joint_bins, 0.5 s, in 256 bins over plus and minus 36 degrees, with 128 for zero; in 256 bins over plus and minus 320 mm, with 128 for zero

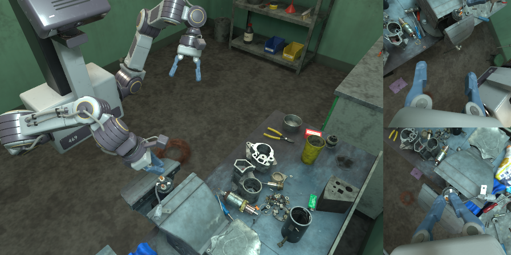R joints 134 7 67 58 61 -45 106, 500 -26 340, 31 42 -85, 79 -61 -1, 6. L joints 170 25 32 70 77 -85 82, 364 231 452, 21 -51 -84, -73 -65 21, 72. Torso joints 400. Base. Camera 869 -298 919, -49 54 -69, 75 67 -1

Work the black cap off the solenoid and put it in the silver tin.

98 164 153 153 111 138 135 174 128 128 127 128 128 128 128 255 128 128 128 128
